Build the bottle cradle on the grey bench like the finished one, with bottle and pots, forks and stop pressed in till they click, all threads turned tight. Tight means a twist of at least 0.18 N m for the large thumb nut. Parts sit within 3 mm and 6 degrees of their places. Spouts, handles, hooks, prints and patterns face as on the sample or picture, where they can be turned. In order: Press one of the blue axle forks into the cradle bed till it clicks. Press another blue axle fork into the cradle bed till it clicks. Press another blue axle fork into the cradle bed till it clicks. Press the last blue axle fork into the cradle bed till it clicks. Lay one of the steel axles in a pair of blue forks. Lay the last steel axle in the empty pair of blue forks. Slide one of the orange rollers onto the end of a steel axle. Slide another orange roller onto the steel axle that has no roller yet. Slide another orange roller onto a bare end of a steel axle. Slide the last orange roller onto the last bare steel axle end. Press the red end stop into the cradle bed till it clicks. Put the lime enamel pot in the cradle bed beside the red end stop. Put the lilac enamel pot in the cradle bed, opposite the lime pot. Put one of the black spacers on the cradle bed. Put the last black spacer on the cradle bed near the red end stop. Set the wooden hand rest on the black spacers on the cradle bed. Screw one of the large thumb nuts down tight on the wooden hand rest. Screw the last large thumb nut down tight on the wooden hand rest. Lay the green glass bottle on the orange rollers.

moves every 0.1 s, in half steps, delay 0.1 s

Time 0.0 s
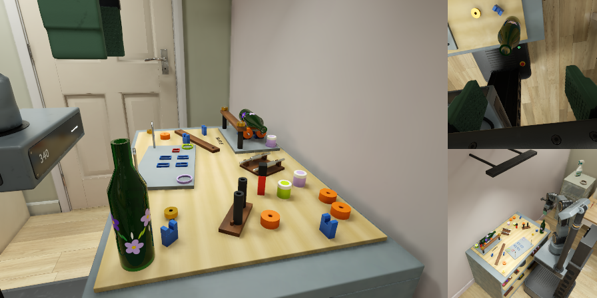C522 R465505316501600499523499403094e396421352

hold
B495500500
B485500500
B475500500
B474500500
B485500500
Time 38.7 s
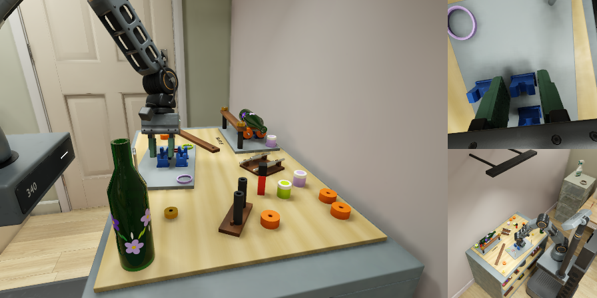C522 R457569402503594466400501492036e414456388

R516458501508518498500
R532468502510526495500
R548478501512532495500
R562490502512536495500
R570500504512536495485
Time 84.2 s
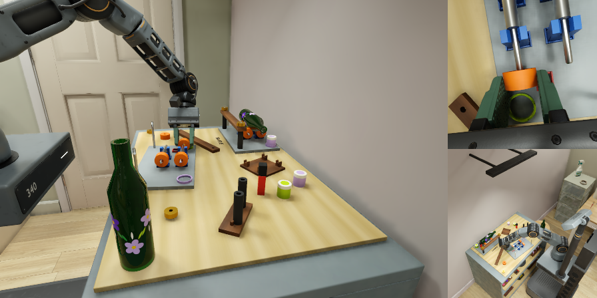C522 R467572430505585448400500491035e420477408

R501500488
R501500488
R501500488
R501500488
R501500488
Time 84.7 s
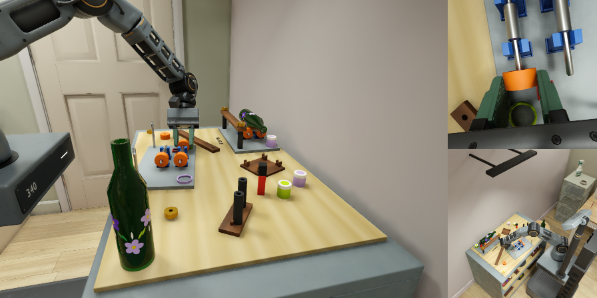C522 R467572426505585448400500491035e420475406

R501500488
R501500486
R501498488
R501498490
hold
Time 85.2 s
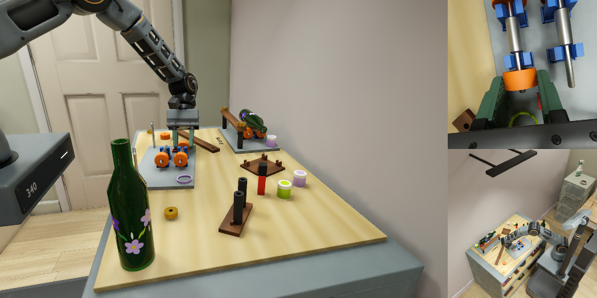C522 R468571423505585448400500491035e420474405

R500500496
hold
R500500500
R500500500500500500510
R500500500500500500504
hold
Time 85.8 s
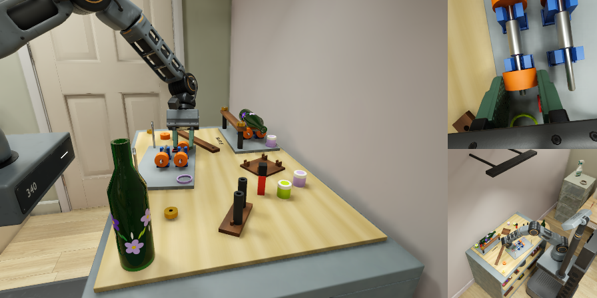C522 R468572423505585448400500491035e420473404

hold
R500494502
R499478510
R499464518502500500500
R497460522508496504500
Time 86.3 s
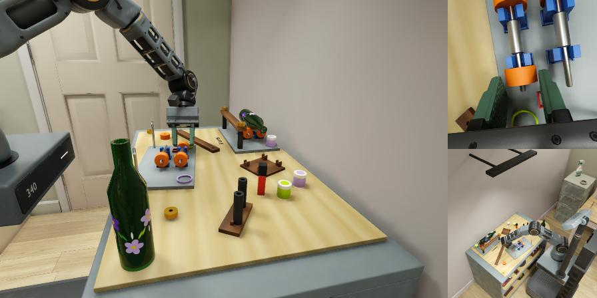C522 R467568425505585448400500491039e419472404

R495462524517492509511
R492470529525490515500
R490476533531488516500
R486482537533486518500
R482486539533486518500
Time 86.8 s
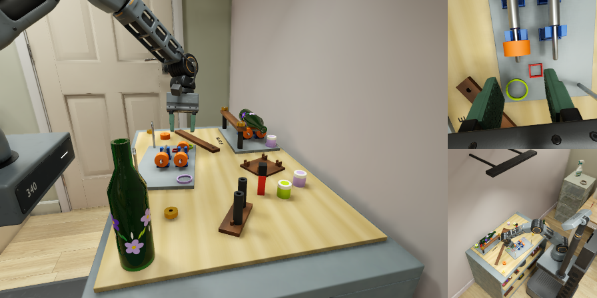C522 R466561431500594466402493482050e417466401

R480492541533486518500
R480498541533486518500
R478502541533486518500
R478504541533486518500
R476506539533486518500
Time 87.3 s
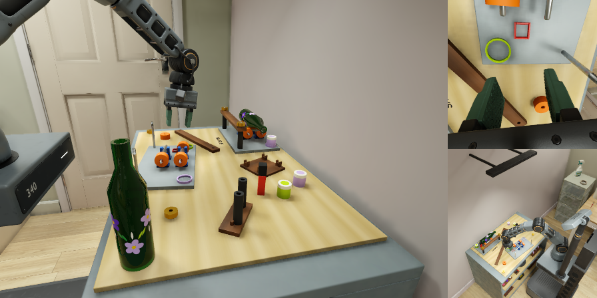C522 R460559442487599494407486466050e416463398

R476510539533486518500
R476512539533486518500
R476512537533486518500
R476510537533486518500
R476510535533486518500
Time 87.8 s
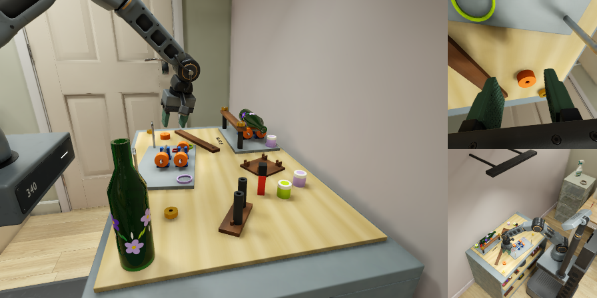C522 R454562453471593520415484450050e418465398

R476512533533486516500
R476512531533486518500
R476512529533486518500
R478510529533486518500
R478510529535486516500
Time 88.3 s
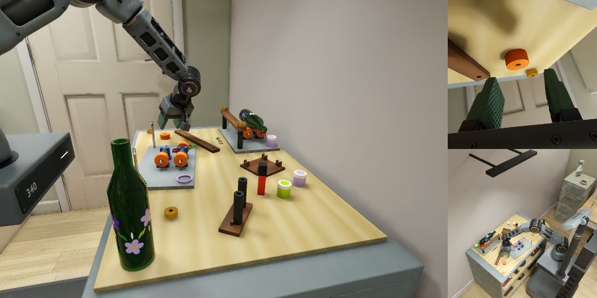C522 R448565461453578541425489435050e422470399

R480510527533486516500
R481508523531486516500
R483506519529488516500
R487504515523490513500
R491504511517492509500
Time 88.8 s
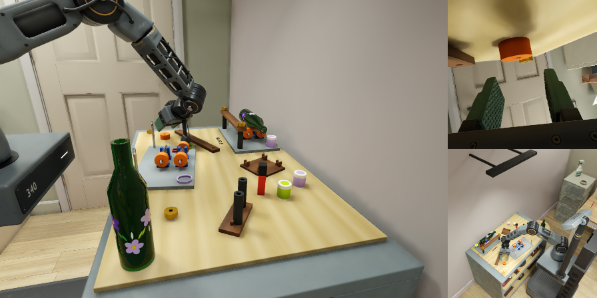C522 R443567467438558553435498424050e427479402

hold
hold
hold
R500514500
R500528500
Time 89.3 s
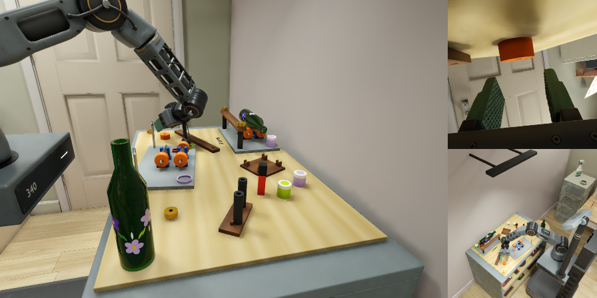C522 R442568468435553554437501423050e428482403

R500536500
R498534500
R500522500
hold
hold
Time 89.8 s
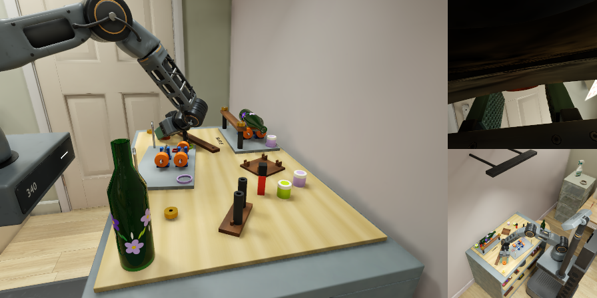C522 R442575469435553554437501423050e430488404

R500500500500500500481
hold
hold
hold
hold
hold
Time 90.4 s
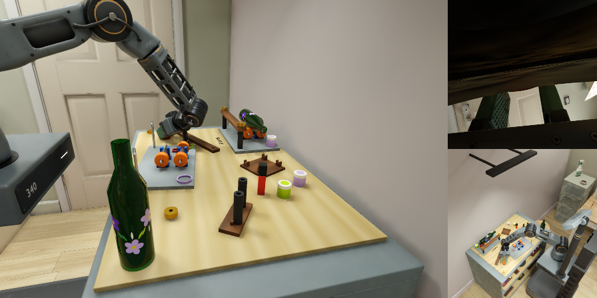C522 R442575469435553554437501423035e430488404

R500498498
R500488498502498496495
R502474496504492492500
R504464492507486488500
R505460486511480481500
R509458477513474477500
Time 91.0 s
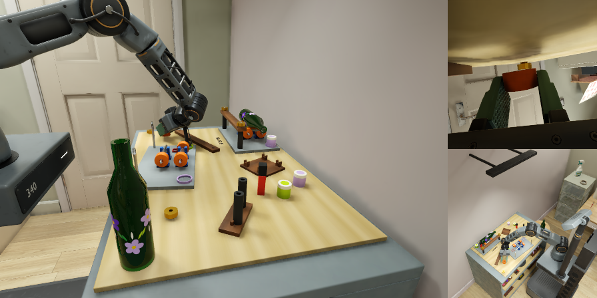C522 R443570467435556552442508419035e428482403

R511456473513472475500
R512458469513472475500
R514462465515472475500
R514466463515474477500
R514468463513474475500
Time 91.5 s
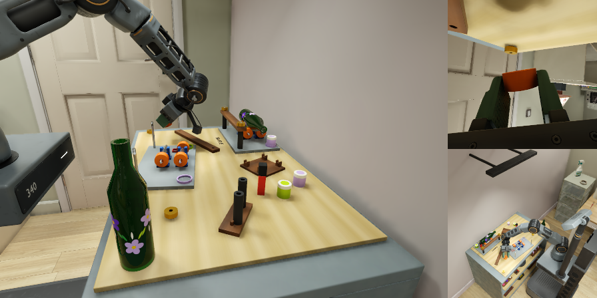C522 R445560461437564544465527410035e426474399

R514474463513474475500
R514478463515472475500
R514482463515472475500
R512484463513472475500
R512490465513474475500
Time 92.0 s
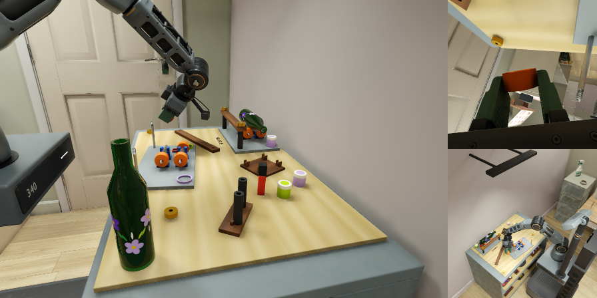C522 R449553450443573537498544410035e422465392

R512494465513474475500
R510496465515474475500
R508500467515474475500
R508504469515474475500
R508506471513474475500
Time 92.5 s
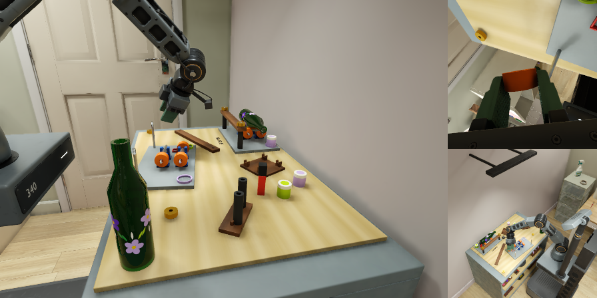C522 R452552441452581534530551420035e420459387

R509510473513474475500
R507512476514474473500
R507514476514474473500
R505516478513474473500
R505518480513474475500
